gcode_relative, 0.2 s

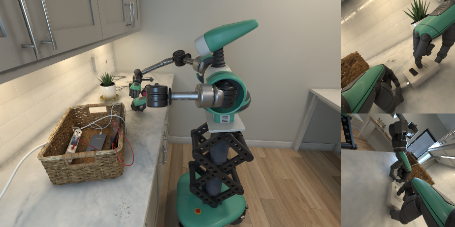R 536 -201 940, 11 34 -93, -15 93 33, 25, tips 15 19 124, 15 74 126, 6 44 74, -10 40 66, -22 39 60. L 511 -92 921, 27 -14 -95, -96 -13 -26, 0, tips 17 -37 106, 19 -51 108, 7 -45 63, -10 -43 56, -22 -42 51. Base. Camera 236 1007 1494, 4 -88 -47, -100 -5 1

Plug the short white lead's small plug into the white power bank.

T1 G91 G1 X0.0 Y0.0 Z0.0 A0.0 B0.0 C0.0 S22.5
T2 G91 G1 X0.6 Y-0.8 Z-0.3 A0.0 B0.0 C0.0 S0.3
